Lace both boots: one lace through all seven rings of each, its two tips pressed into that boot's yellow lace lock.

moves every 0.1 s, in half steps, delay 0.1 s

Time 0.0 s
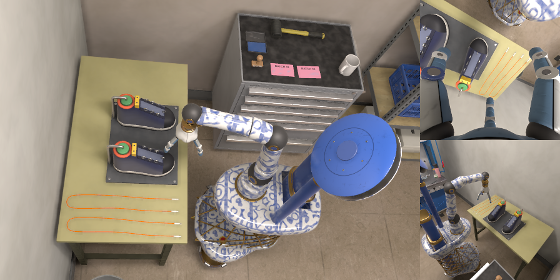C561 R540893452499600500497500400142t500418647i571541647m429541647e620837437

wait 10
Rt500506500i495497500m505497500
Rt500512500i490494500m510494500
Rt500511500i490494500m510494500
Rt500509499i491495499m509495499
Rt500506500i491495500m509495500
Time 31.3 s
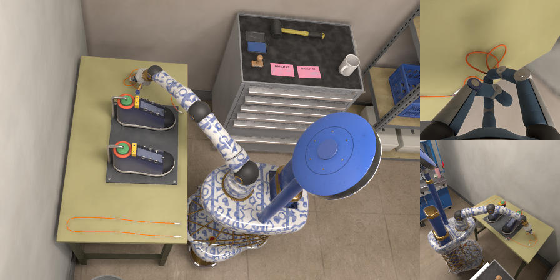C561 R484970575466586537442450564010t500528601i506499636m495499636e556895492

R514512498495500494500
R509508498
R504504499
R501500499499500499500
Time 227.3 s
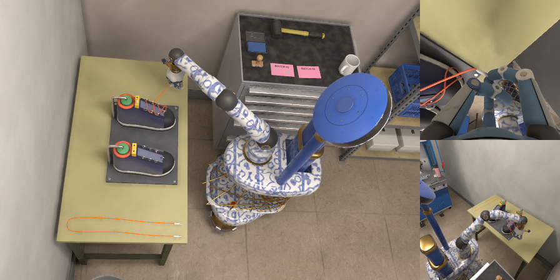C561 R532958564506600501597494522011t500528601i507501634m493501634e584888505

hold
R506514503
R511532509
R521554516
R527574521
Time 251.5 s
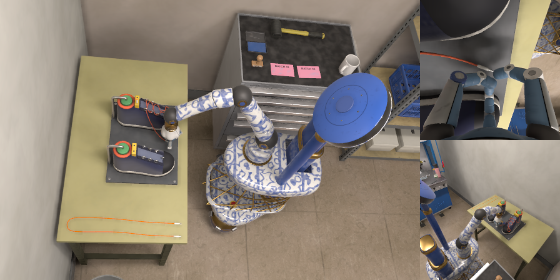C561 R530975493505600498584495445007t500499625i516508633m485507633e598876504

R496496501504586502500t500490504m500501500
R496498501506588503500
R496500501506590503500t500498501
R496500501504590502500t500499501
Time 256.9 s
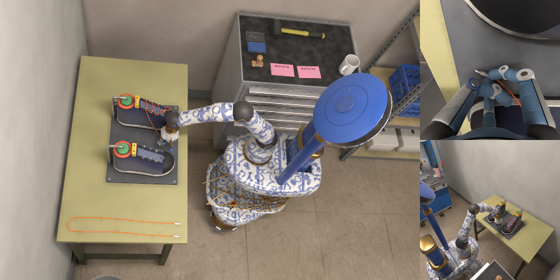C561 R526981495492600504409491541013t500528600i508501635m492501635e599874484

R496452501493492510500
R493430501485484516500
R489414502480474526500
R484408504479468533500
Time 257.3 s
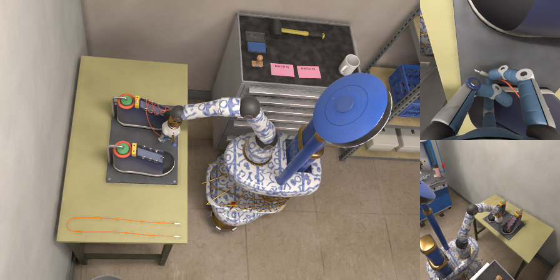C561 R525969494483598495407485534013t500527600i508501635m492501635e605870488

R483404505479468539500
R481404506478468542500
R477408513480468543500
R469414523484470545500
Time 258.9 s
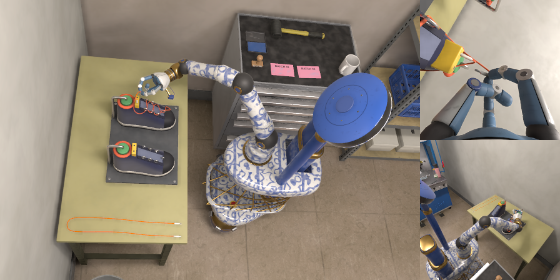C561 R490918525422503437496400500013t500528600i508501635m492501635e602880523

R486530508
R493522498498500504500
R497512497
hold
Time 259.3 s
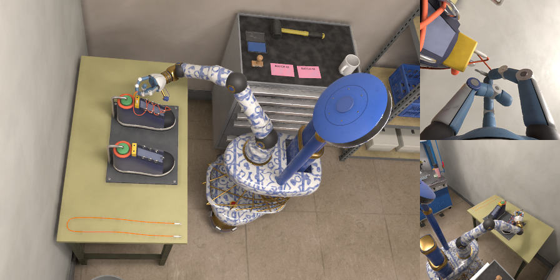C561 R487923527422496437504400502013t500527600i508501635m492501635e596887529

hold
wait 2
R499504499
R499508499499500499500
R499510499
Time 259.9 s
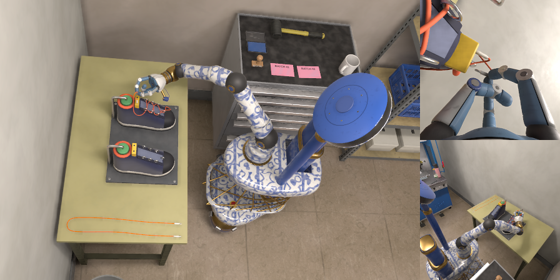C561 R487924527422496437504400502013t500528600i508501635m492501635e596887529

R499512499499500499500
R499512499
R500510500
R500506500
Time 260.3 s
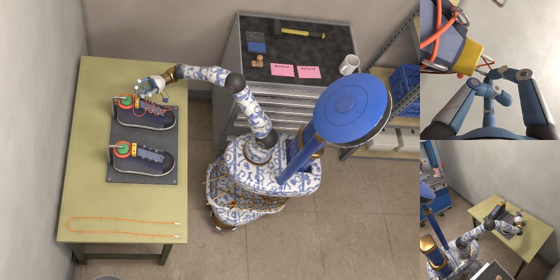C561 R486926526422496437503400503013t500528600i508501635m492501635e595888529

R500506500
R500504500
hold
hold
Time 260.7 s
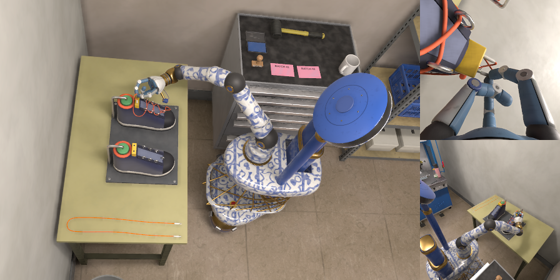C561 R486927526422496437503400503013t500528600i508502635m492501635e595889529

R500504500
R500506500
R500510500
R500514500
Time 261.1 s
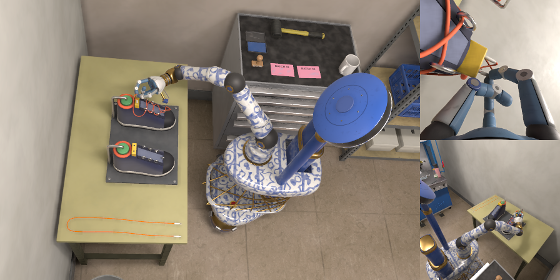C561 R486928526422496437503400503013t500528600i508502636m492502635e595889530

R500516500
R500518500
R499520501
R497520500
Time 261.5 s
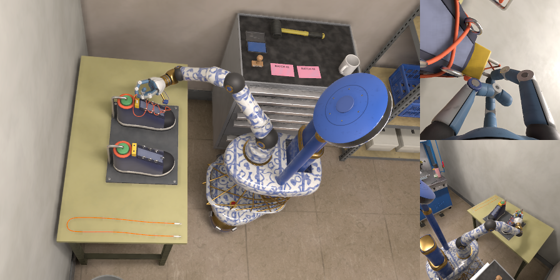C561 R487930527422496437504400503015t500527600i508505637m492505636e594890530

R497516500
R497516500
hold
R499508499
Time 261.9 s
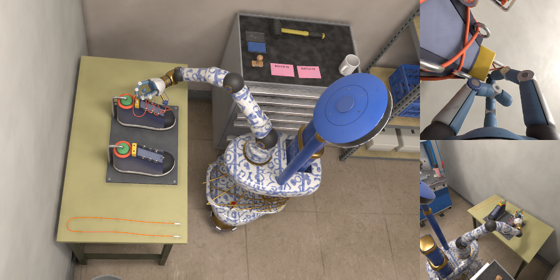C561 R486932527422496437504400503015t500528600i508506637m492506636e593891531

hold
hold
Rt500501502i506504501m494503501
Ri508504498m492504498
Rt500500499i511506502m489506502
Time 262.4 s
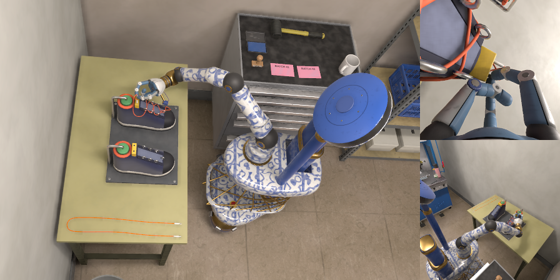C561 R487933527422496438503400503018t500528602i509507636m491506636e593891531

Ri517509507m484510507
R500498500i517509507m484509507
Ri517509505m483509505
Rt500500501i518510504m482510504
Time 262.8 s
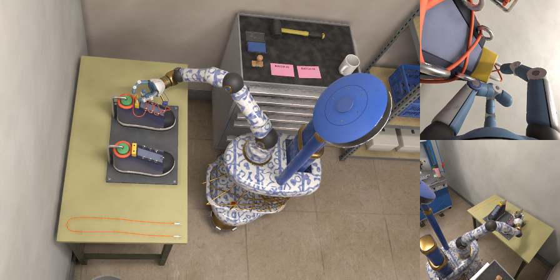C561 R486933526422496437503400503044t500528600i527516642m474516642e593891531

Ri518510502m482510502
Rt500500502i518510501m481510501
Ri517510500m483510500
Ri513508500m487507500
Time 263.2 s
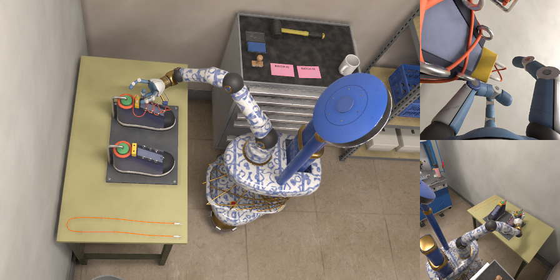C561 R486933526422496438503400503076t500528601i548528645m452528645e593891531

Ri510506500m490506500
Rt500490512i494496501m506496501
R504496504t500463528i487492501m513492501
R511492509t500456528
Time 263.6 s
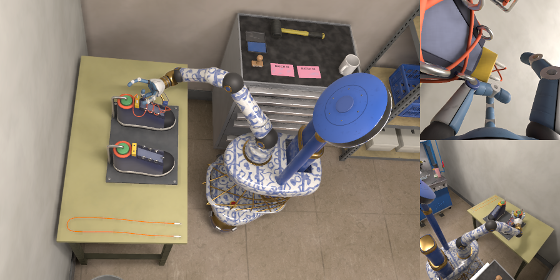C561 R486933527422496437503400503083t500523609i555532646m445531646e593891531

R519484515i489493501m511494501
R519476518i489494498m511494498
R526462522i489494495m511494495
R526454522i489494491m510494491
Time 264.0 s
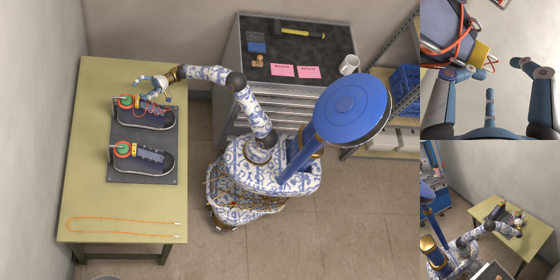C561 R491928530422496438503400502055t500484632i540523646m461523646e596888531

R518462514t500493500i489494488m511494488
R511476509t500492500i490494491m510494491
Ri491495495m509495495
R501496501i491495498m509495498
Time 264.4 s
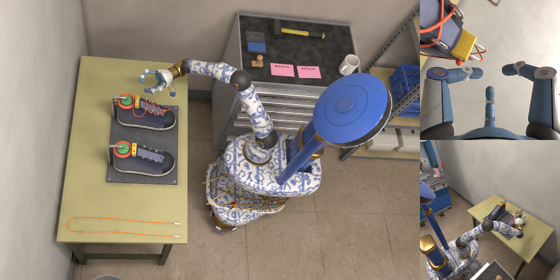C561 R495921533422496438503400502039t500477633i526515634m474515634e600884530

Rt500499500i490494499m510494499
Rt500502500i495497500m505497500
Rt500504500i496497500m504497500
Rt500505500m502499500
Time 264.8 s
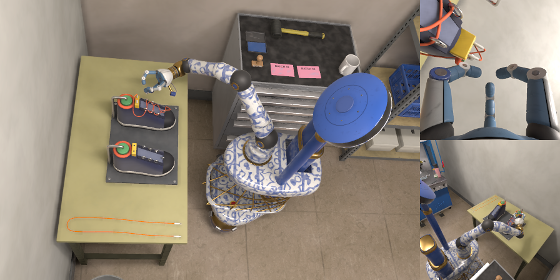C561 R495921533422496438503400503026t500476633i517510633m483510633e601884530

Rt500504500i498499500
Rt500504500
R503500492500500497500t500502499i496498498m504498498
R510500475502500493500t500501500i499500500m501500500
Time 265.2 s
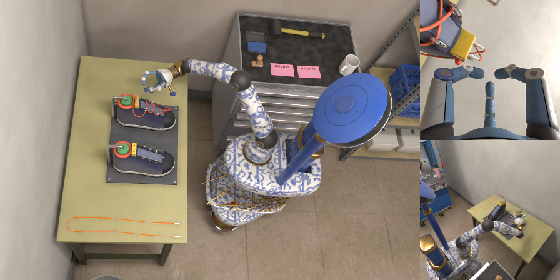C561 R495921533422496438503400503020t500481633i515509633m485509633e601884530

R518498448505500485500t500501500i501500500
R525496420508500476500i502501501m498501501
R531494398510500469500
R534496390510502466500m499500500
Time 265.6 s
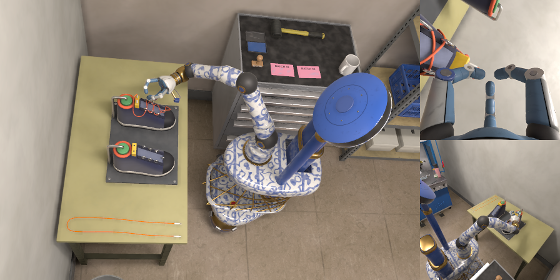C561 R499921519422509438489401499019t500482633i515509633m485509632e605877522

R536496385511504465500
R538496384511504465500
R538496384511504465500
R536496385513504464500
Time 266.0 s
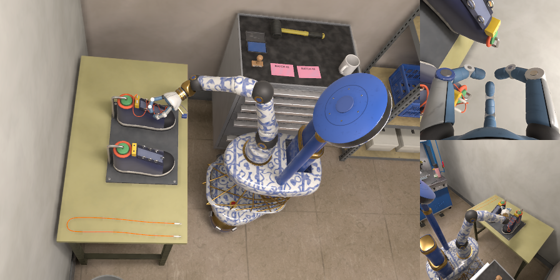C561 R507921494426533442464407493019t500482633i515509633m485509632e619865505

R535494384513506464500
R535496384511508465500
R535504387513510467500
R533516388513510467500
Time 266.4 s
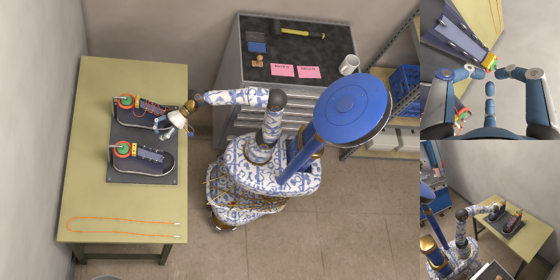C561 R515921469434556450441420488019t500482633i515509633m485509632e632861494

R532530392513510467500
R531542395513512467500
R530550397514512468500
R530554397514512468500
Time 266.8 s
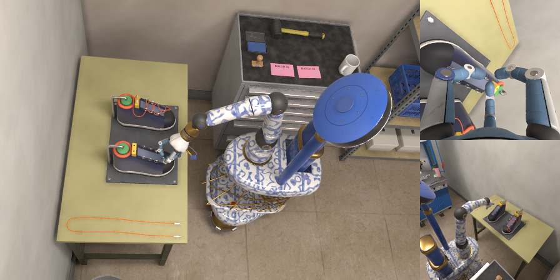C561 R522929445447575461422439486019t500482633i515509633m485509632e632861490

R530554399515514470500
R531554398514516471500
R531554398515516472500
R528556398517516471500
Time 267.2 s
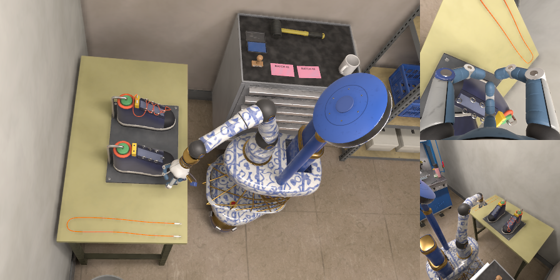C561 R529942422463589475409459489019t500482633i515509633m485509632e620864482

R528556398517516471500
R530556397518516472500
R528558404517514477500
R525562415515512478500
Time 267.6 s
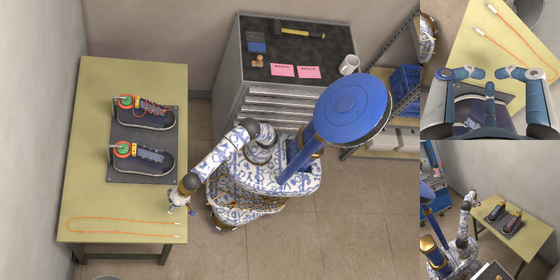C561 R536954400481598492402481496019t500482633i515509633m485509632e605875465

R520564436512510484500
R510568461506506492500
R504560483
R502542496499500499500
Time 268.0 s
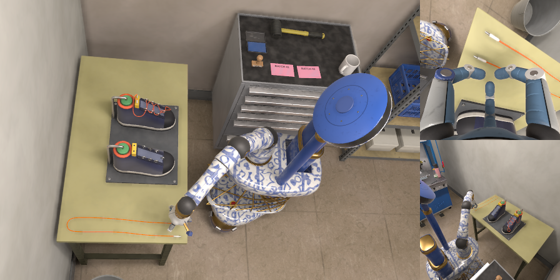C561 R540969388491600500400491502019t500482633i516509633m485509632e597889450

R501524501
hold
R500500500
hold
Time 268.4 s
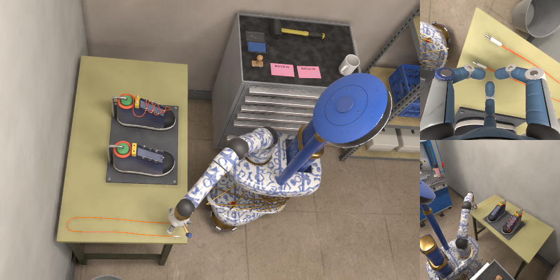C561 R540973388492600500400492502019t500482633i515509633m485509632e596891449

hold
hold
R499498501e501506501
Re503516503
Re504522504
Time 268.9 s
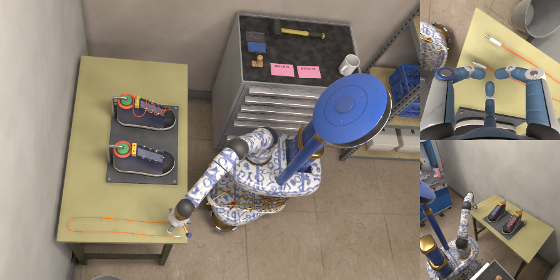C561 R540974388492600500400492502019t500482633i515509633m485509632e596892449

Re504526504
Re506528503
Re504528502
Re504526502
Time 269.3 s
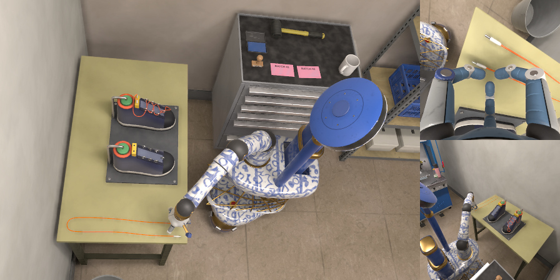C561 R540973388492600499400492501019t500482633i515509633m485509632e597897449

R500500500e501522501
Re500514500
hold
hold
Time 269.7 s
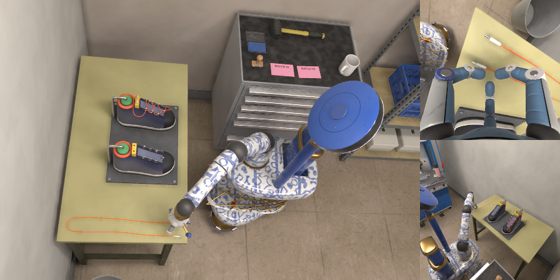C561 R540973388492600499400492501019t500482633i515509633m485509632e598902450

hold
Rt500500501
Rt500509507
Rt500515500
Rt500521490
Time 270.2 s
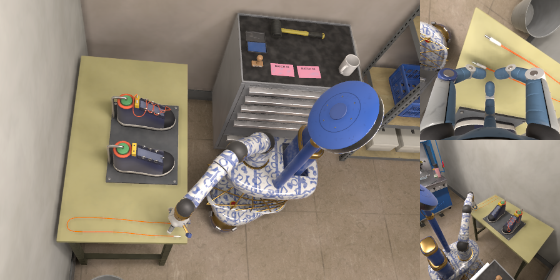C561 R540973388492600500400492501016t500486637i515509633m485509632e598902450

Rt500522486
Rt500520484
Rt500518482
Rt500516481
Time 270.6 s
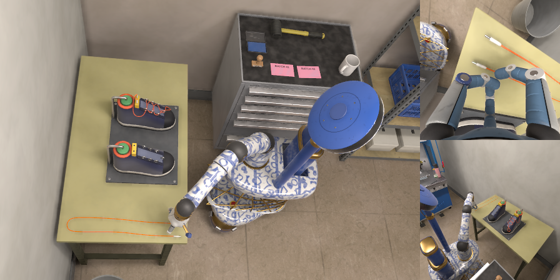C561 R540973388492600500400492501016t500513621i515509633m485509632e598902450

Rt500513484
hold
hold
R503506503t500501499
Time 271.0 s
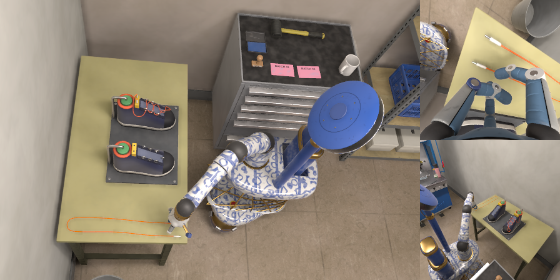C561 R540973388492600500400492501026t500528602i515509633m485509632e598902450

R508516506501502501500
R511526509
R512534510
R509534510
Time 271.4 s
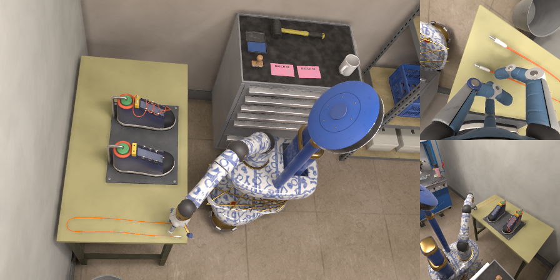C561 R542978389491600500400491502026t500529602i515509633m485509632e599901450

R507528505
R503518503
R501512501t500500499
Rt500499498
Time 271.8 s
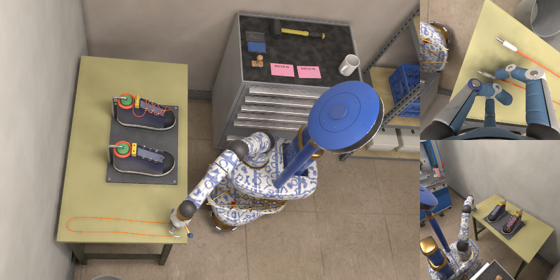C561 R543983391491600500400491502026t500528602i515509633m485509632e599900451

hold
hold
Rt500500501i492496502m508496502
Ri491495500m509495500
R500500500i491495498m509495499
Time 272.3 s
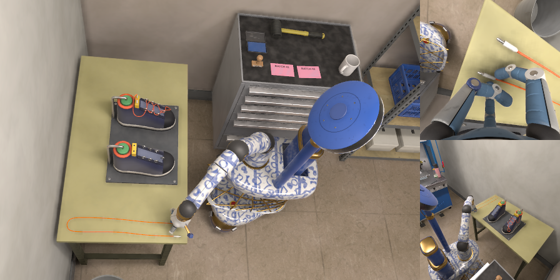C561 R543984390491600500400491502024t500528600i515508633m486508633e599900451

Rt500501502i490494496m511494496
Ri489494495m511494494
Rm511495494
Rt500500498i489498495m511497494
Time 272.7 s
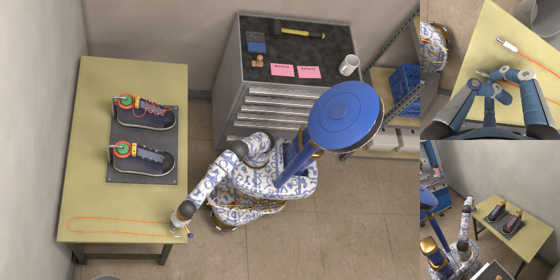C561 R543984390491600500400491502014t500528603i508502634m492502634e599900451

Rm511499494
Rt500499498
hold
hold
R499492501
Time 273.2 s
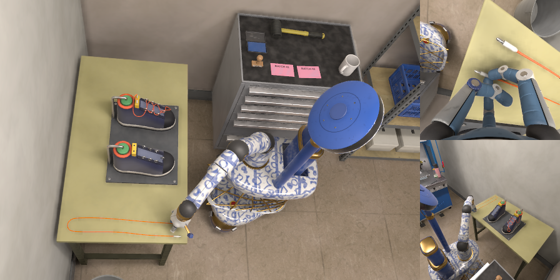C561 R543984390491600500400491502013t500528600i508501634m492501634e599900451

R497480506500498500500
R491460522501488501500
R484444542503478503500
R475436564503466503500
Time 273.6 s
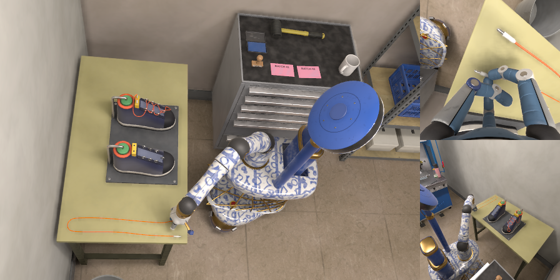C561 R542978394490600500401490496013t500528601i508501635m492501634e599898453

R468430581503456503500
R464428590504452504500
R464428590505450506500
R462430592505450506500
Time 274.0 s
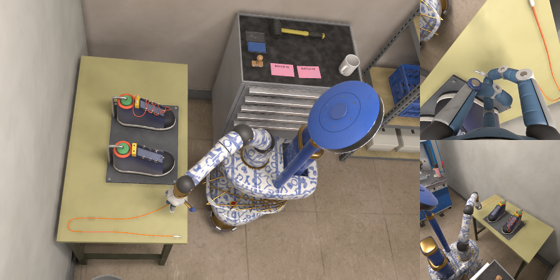C561 R534962412487599498408487464013t500528600i508501635m492501634e602890465

R463430593505450506500
R463436593505452506500
R463442593507452507500
R462448595508450506500
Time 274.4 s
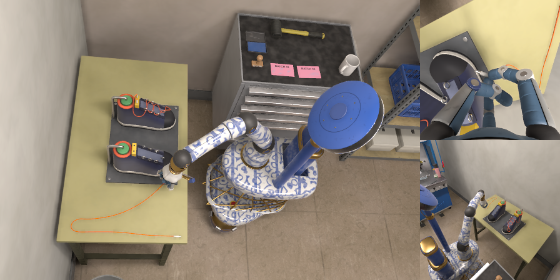C561 R526948432483598496428485432013t500528600i508501635m492501634e605885477

R460454596508450506500
R463460593508452509500
R469466585505456512500
R483480562496466517500
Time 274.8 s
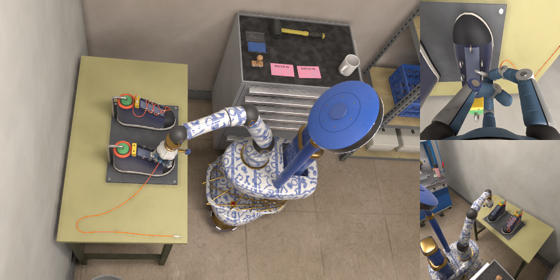C561 R518938453478597494459485410013t500528601i508501635m492501634e607883486

R497496538486476521500
R515510511479484525500
R524522491472492529500
R529526484468496530500
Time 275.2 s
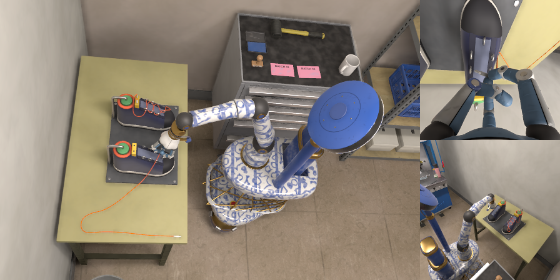C561 R518938458464591478478469407013t500528600i508501635m492501634e617878492

R529528484466496531500
R528528486468496530500
R525526488472496526500
R517520492479498519500
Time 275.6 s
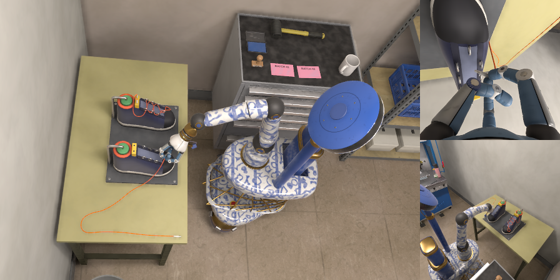C561 R524943454446573457491445417013t500528601i508501635m492501634e633874492

R512512495485498514500
hold
hold
hold
